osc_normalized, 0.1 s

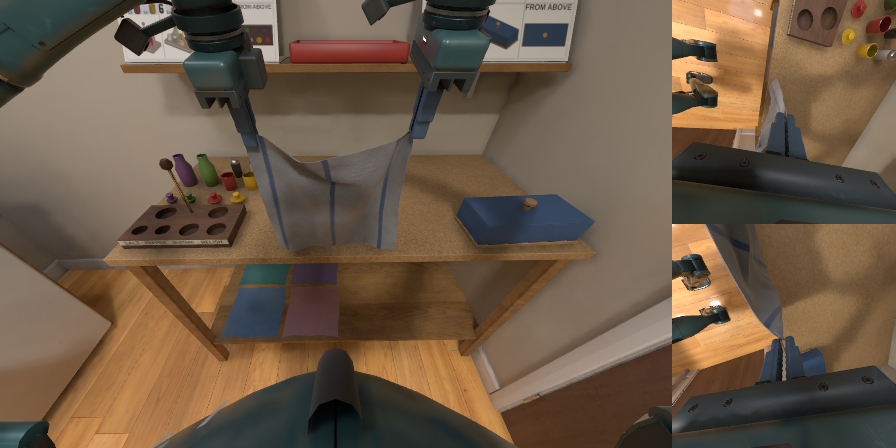R 468 -127 362, 21 0 -98, 98 -1 21, 6. L 474 136 344, 22 -1 -98, 98 0 22, 2. Base. Head 0 41. Camera 113 0 476, 75 0 -66, 0 -100 0

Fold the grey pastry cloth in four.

[0.000, 0.000, 0.000, 0.000, 0.000, 0.000, 0.88, 0.000, 0.000, 0.000, 0.000, 0.000, 0.000, 1.00, 0.000, 0.000, 0.000, 0.000, 0.000]
